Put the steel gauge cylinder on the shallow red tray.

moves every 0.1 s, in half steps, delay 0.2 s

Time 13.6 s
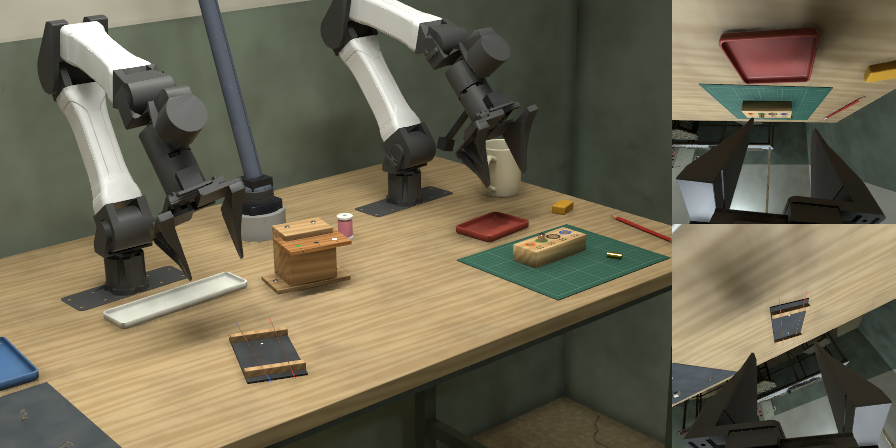C518 R456630613543575450587481546075 L570631710541570442586492550075

hold
L503498488505500503500
L508496467511498509500
L516490436516498516500
L523484407521498519487
L528484389524496521500
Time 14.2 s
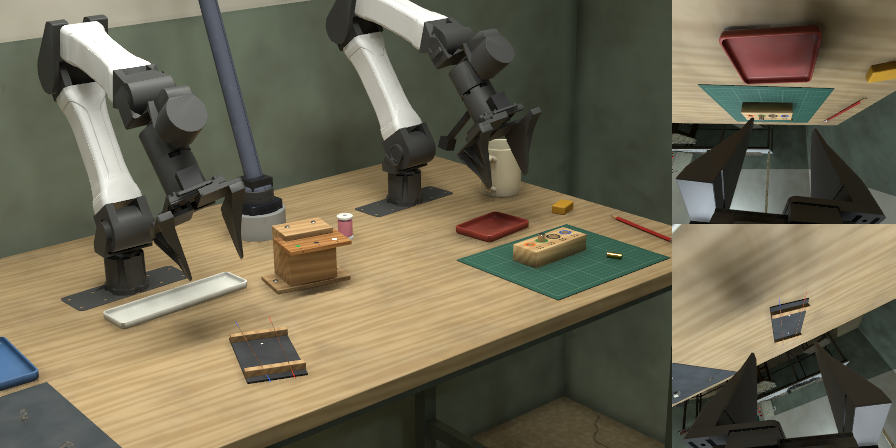C518 R456630613543575450587481546075 L571632706538575446586493550075

L530492383526496522487
L527510391527496525500
L525528401528498526487
L519546428528498523500
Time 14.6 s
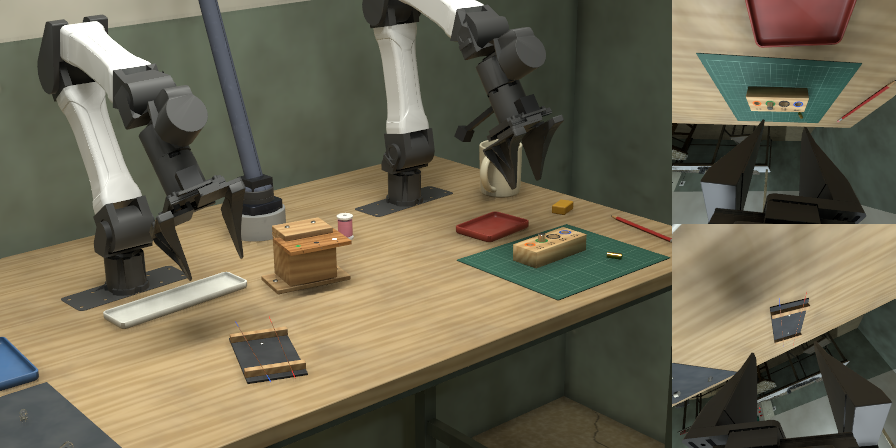C518 R456630613543575450587481546075 L576629686529585456586497551049

L510560456523498520500
L501560481517498514500
L498548492
L499530494
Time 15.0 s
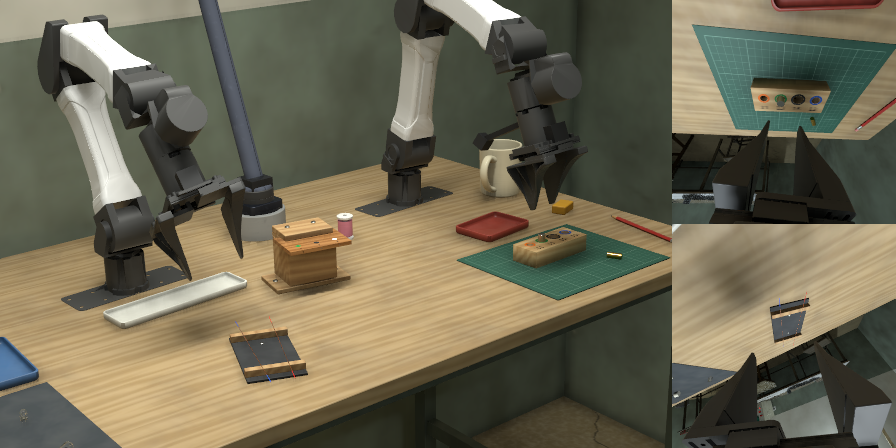C518 R456630613543575450587481546075 L579638677520593468585499552036

L500516493
hold
L498512496
hold
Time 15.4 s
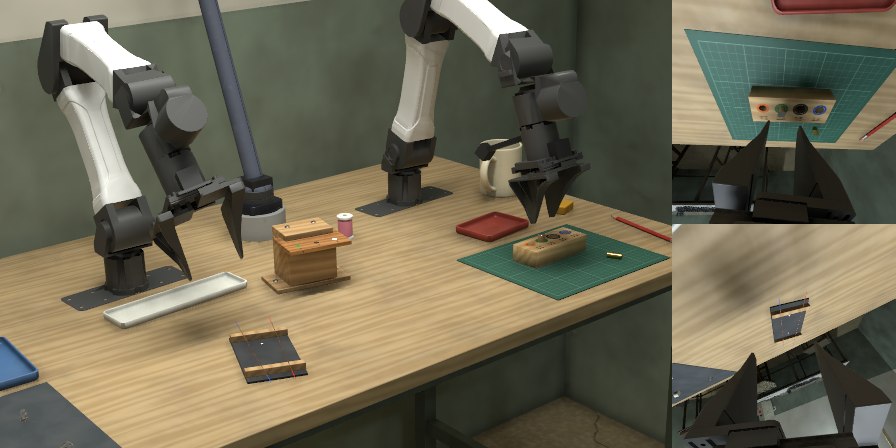C518 R456630613543575450587481546075 L580641676519593470585499552036

hold
L497512498501500503500
L495526497497500508500
L494540494495500511500
L493548496495500511500
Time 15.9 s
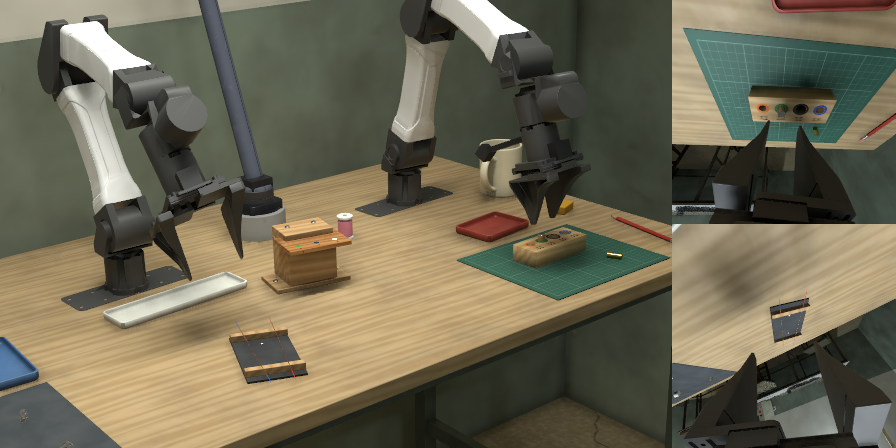C518 R456630613543575450587481546075 L580641676519593470585499552036

L498544499496498509500
L502534501
L502526501
L499520502
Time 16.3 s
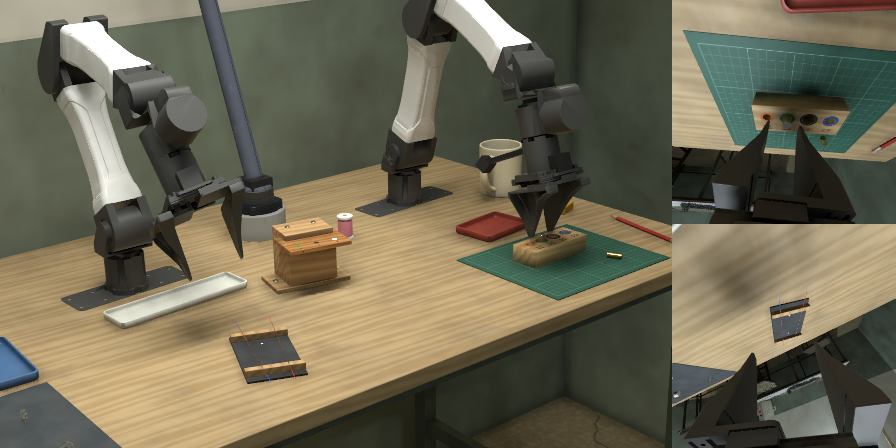C518 R456630613543575450587481546075 L579647675514593466586505552036

hold
hold
L498512503502500504464
hold
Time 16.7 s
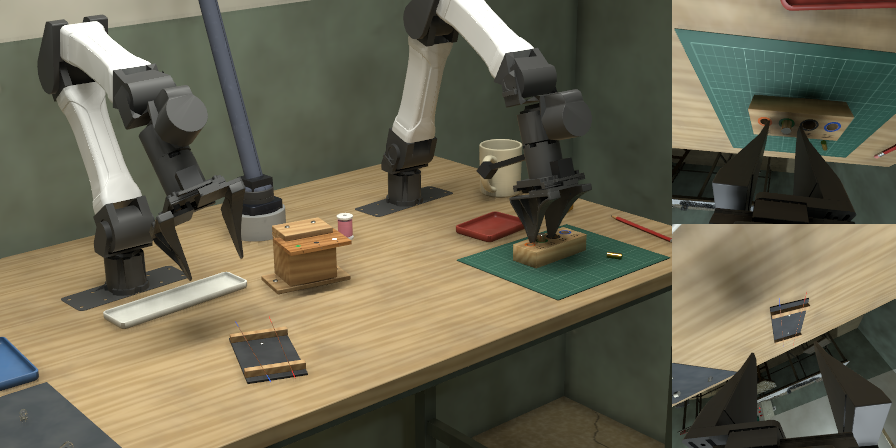C518 R456630613543575450587481546075 L579648675514593466585506552036

hold
L498512503
hold
hold
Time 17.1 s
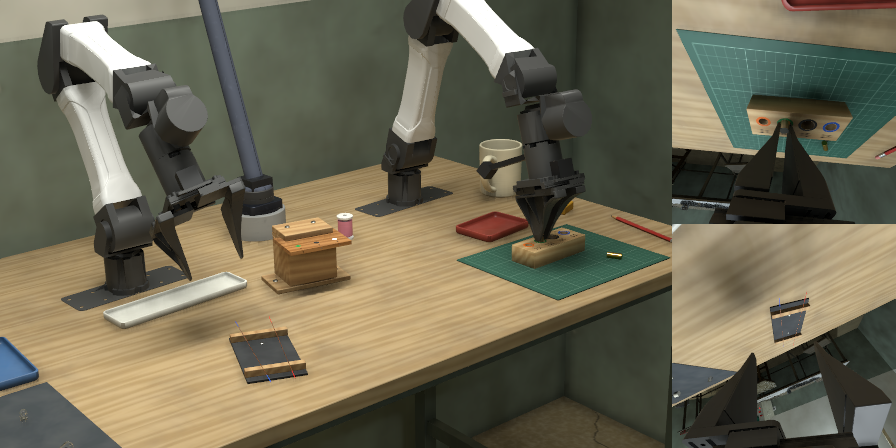C518 R456630613543575450587481546075 L579648675514593465585506552011

L502494501499498502500
L503472499497498501500
L503448499
L500426500
L497418512497498498500
L489424531498496496500
L477440559498494496500
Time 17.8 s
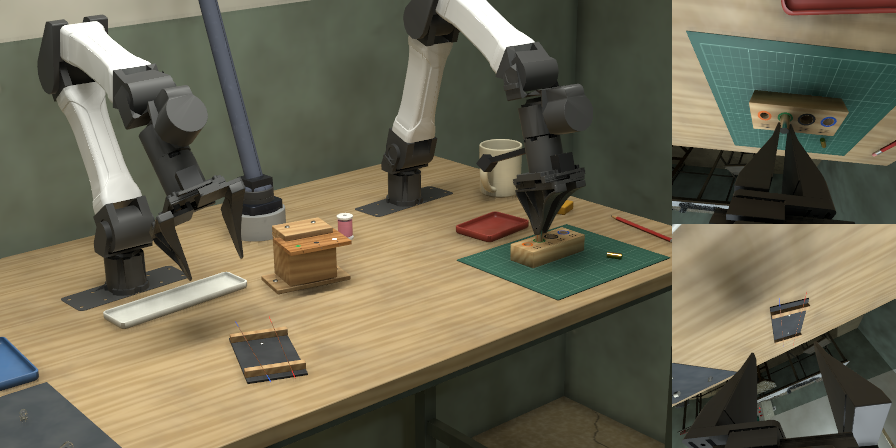C518 R456630613543575450587481546075 L579644675513593467585507552011

L469456583501492496500
L460478603504490498500
L457496611506490499500
L456510613507490500500
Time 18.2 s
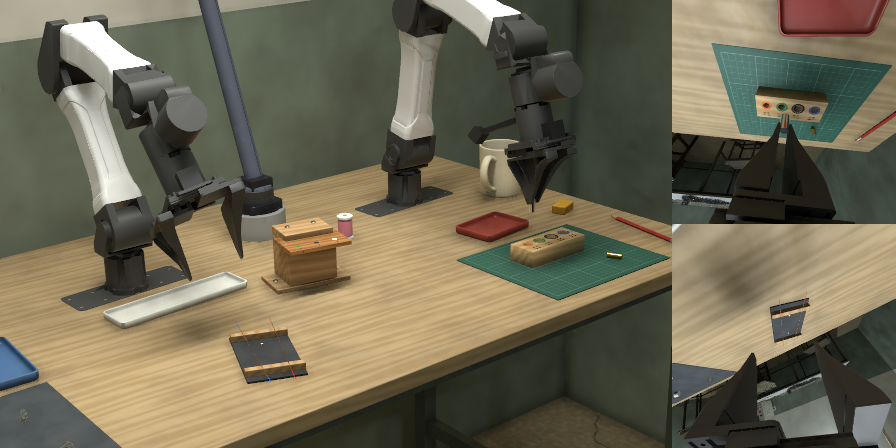C518 R456630613543575450587481546075 L575633685516593466584505554011

L456520610507492497500
L460536596507492497500
L467550579507492497500
L481560550
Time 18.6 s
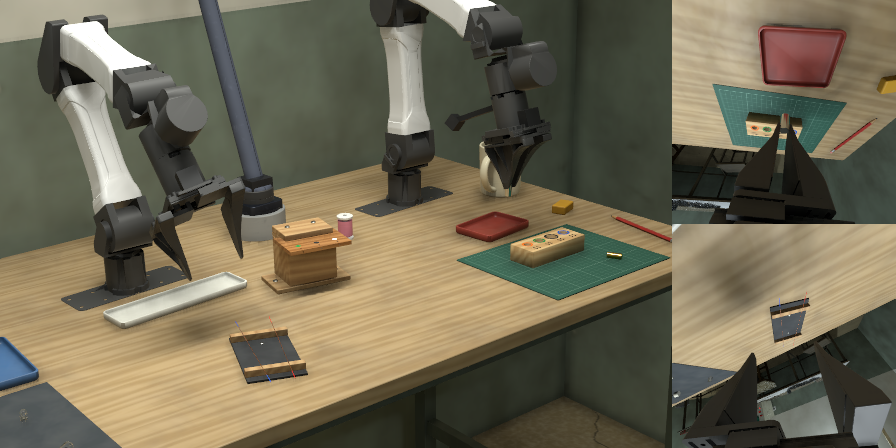C518 R456630613543575450587481546075 L569634701517594470582503558011

L492558526504494498500
L501548510
L502534504
L503524502
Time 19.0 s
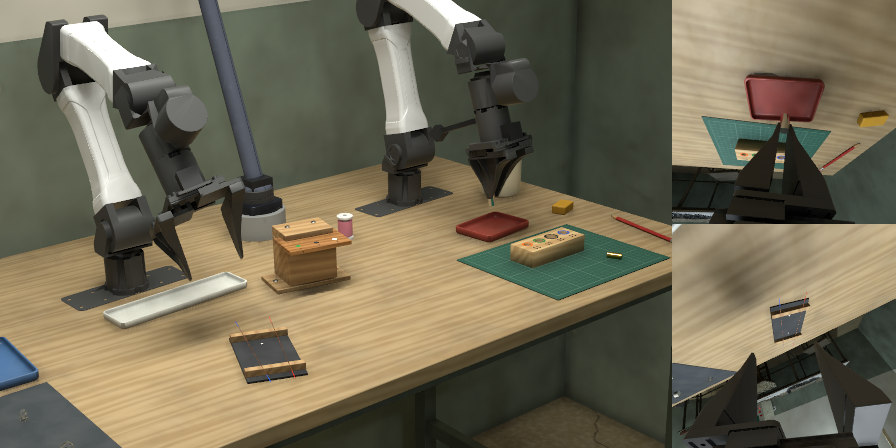C518 R456630613543575450587481546075 L564643711518595474580501560011

hold
hold
hold
L501520503498498503500
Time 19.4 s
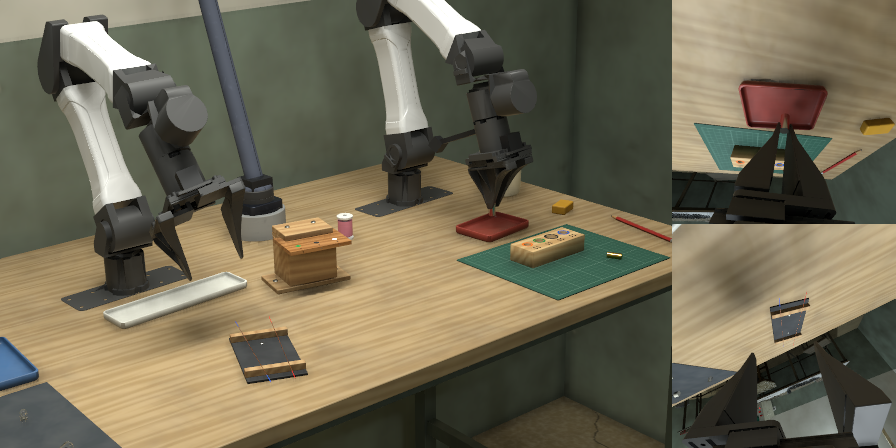C518 R456630613543575450587481546075 L565646711520594474580500561011

L499530504495498504500
L499534504494498506500
L501530503
L502524501496500502500
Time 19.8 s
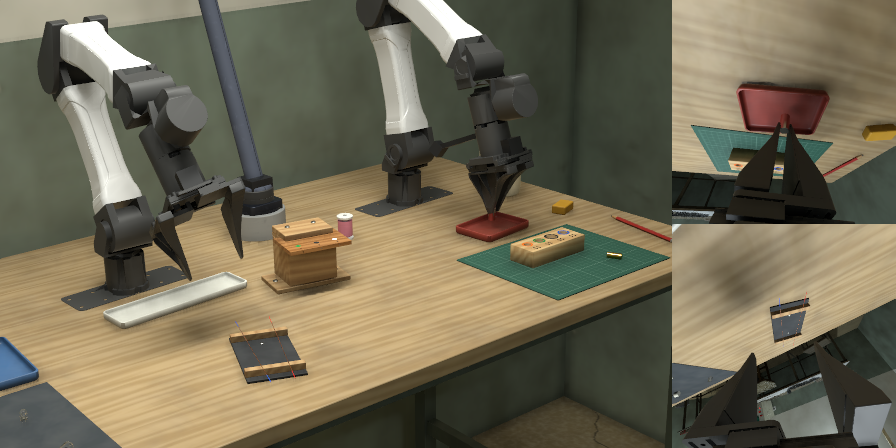C518 R456630613543575450587481546075 L565649711519594472579502561011

L500518500
hold
hold
L499510502501500503525
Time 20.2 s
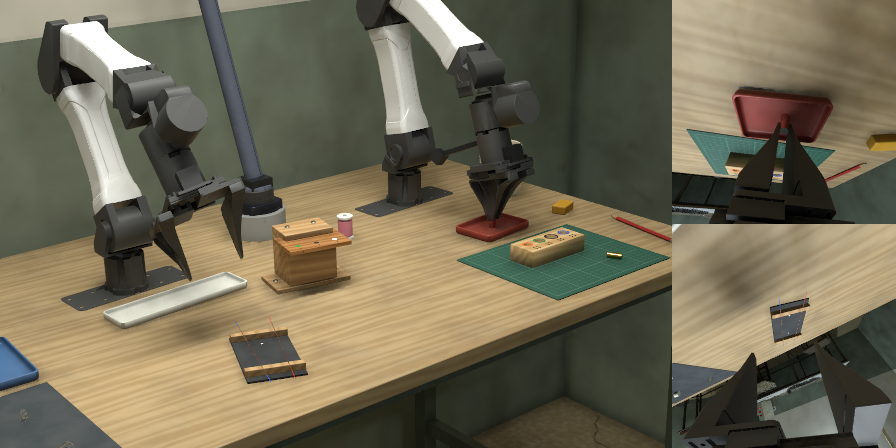C518 R456630613543575450587481546075 L565652711518594470579504562011

hold
hold
hold
L499494502
L497472505
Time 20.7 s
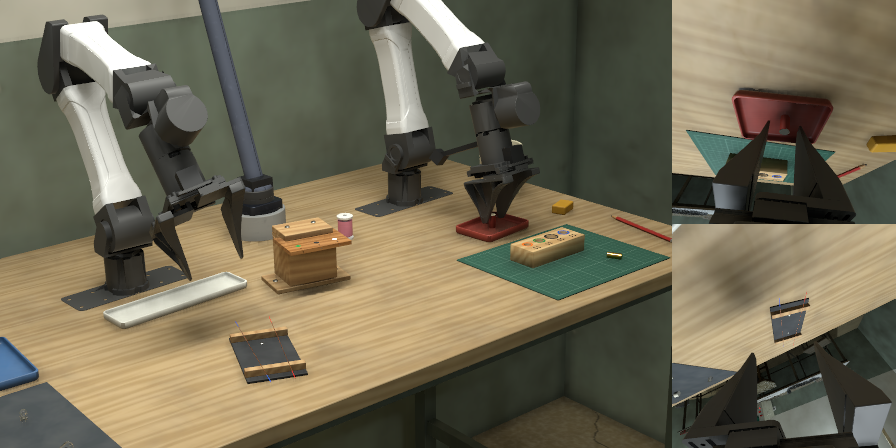C518 R456630613543575450587481546075 L565652711518594471579505562036

L492442509500502500539
L489408512
L489396517
L488406521
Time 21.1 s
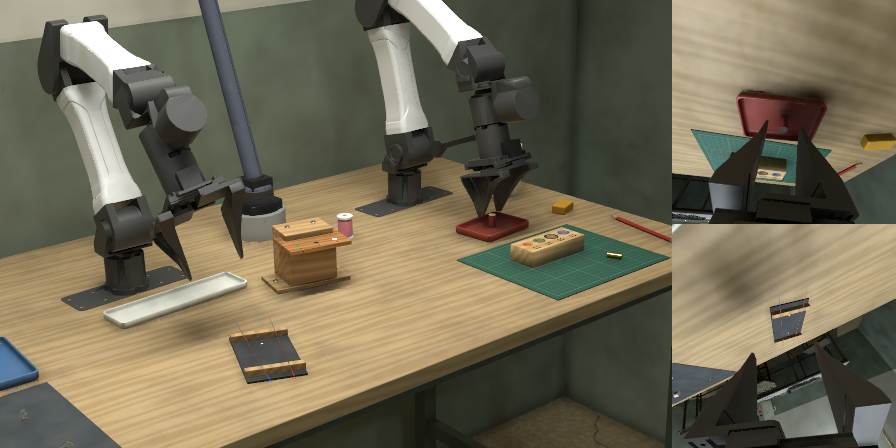C518 R456630613543575450587481546075 L564648713516595472579505562051

L488432521
L494460513
L497478505
hold
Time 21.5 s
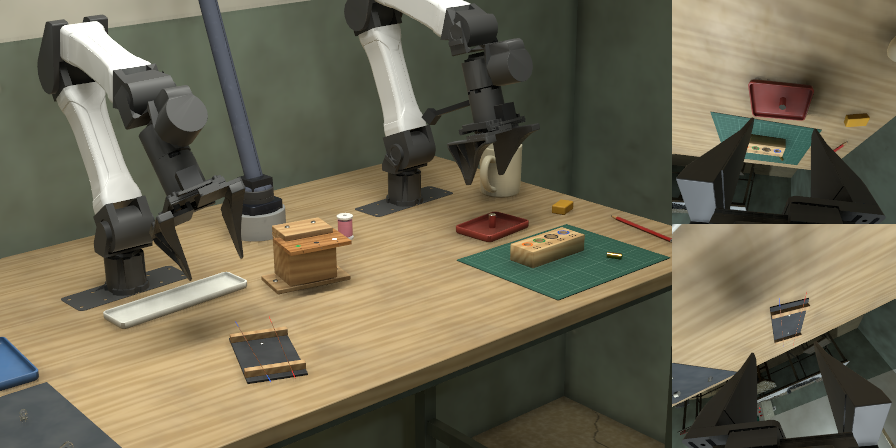C518 R456630613543575450587481546075 L562634717517594471579504561075

hold
hold
hold
hold
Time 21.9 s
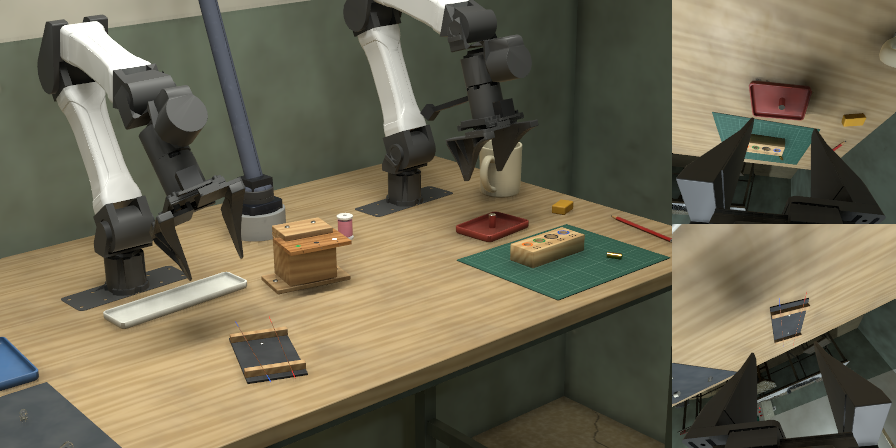C518 R456630613543575450587481546075 L561633717517595472579504561075

hold
hold
hold
hold
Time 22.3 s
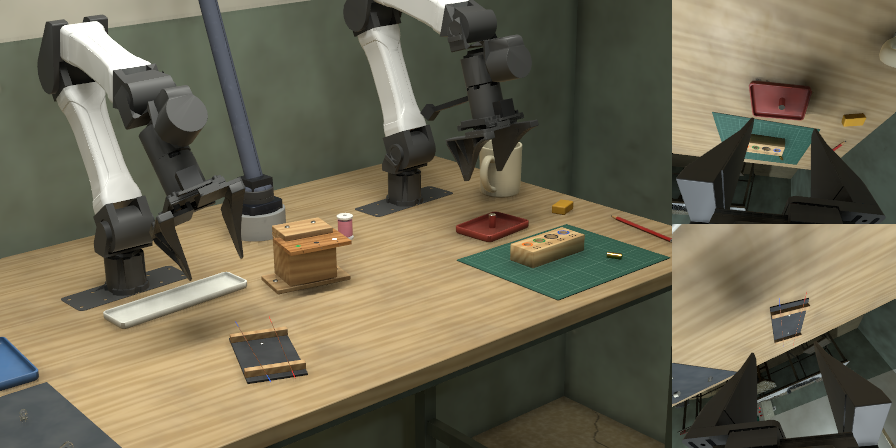C518 R456630613543575450587481546075 L561633717517595472579504561075

hold
hold
hold
hold
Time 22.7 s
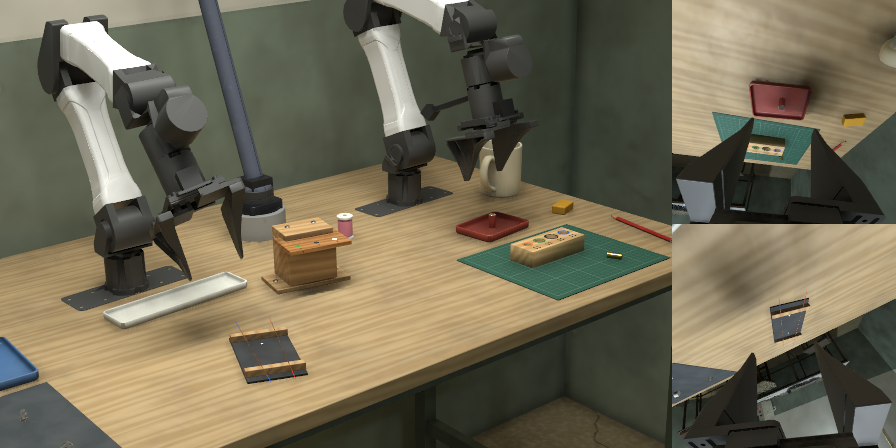C518 R456630613543575450587481546075 L561633717517594472579504561075

done
